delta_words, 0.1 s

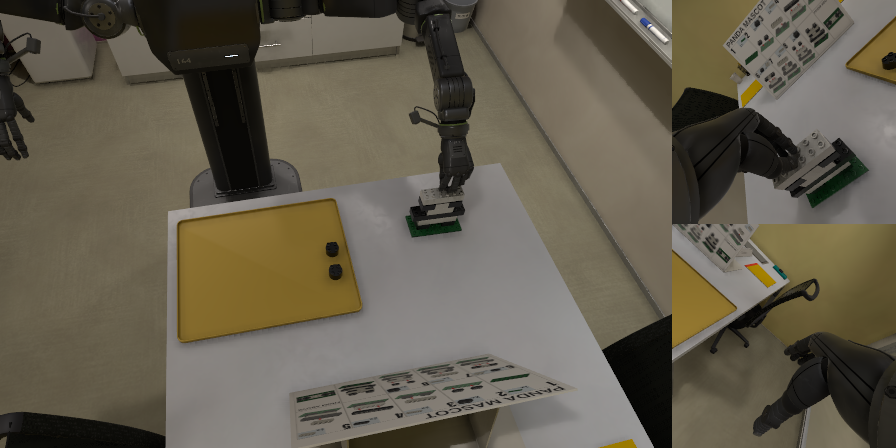R -595 651 670, 0 100 0, 20 0 -98, 81, tips 13 -10 103, 18 89 104, 3 90 105, -11 90 102, -24 88 86. L 253 811 687, 0 100 0, -17 0 99, 2, tips 13 -30 105, 21 -44 106, 5 -46 105, -8 -34 55, -18 -33 50. Base. Camera 1709, 1 81 58, 100 -1 0

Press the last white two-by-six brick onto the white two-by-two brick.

R right 0t500500500i500500500r500500500 L down 2 close 2t500495500i500501500m500504500l500500500 B500500500
